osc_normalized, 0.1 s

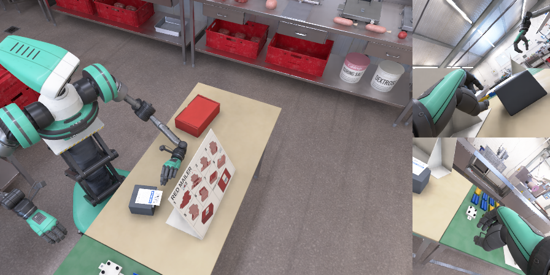R 478 -321 964, 20 5 -98, 94 26 21, 21, tips 15 29 125, 21 65 126, 4 65 125, -13 65 122, -27 67 109. L 554 145 887, 39 -77 -50, -23 45 -87, 15, tips 15 -25 124, 15 -68 125, 6 -44 74, -10 -40 66, -21 -39 59. Base. Camera 1218 -252 2119, -45 46 -77, 71 70 1

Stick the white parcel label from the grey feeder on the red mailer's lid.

[0.000, 0.000, 0.000, 0.000, 0.000, 0.000, 0.57, 0.000, 0.000, 0.000, 0.000, 0.000, 0.000, 0.000, 0.000, 0.000, 0.000, 0.000, 0.000, 0.000, 0.000, 0.000, 0.032, -0.064, -0.008, 0.000, 0.000, 0.000, 0.57, 0.000, 0.000, 0.000, 0.000, 0.000, 0.000, 0.000, 0.000, 0.000, 0.000, 0.000, 0.000, 0.000, 0.000, 0.000, 0.000, 0.000, 0.000]
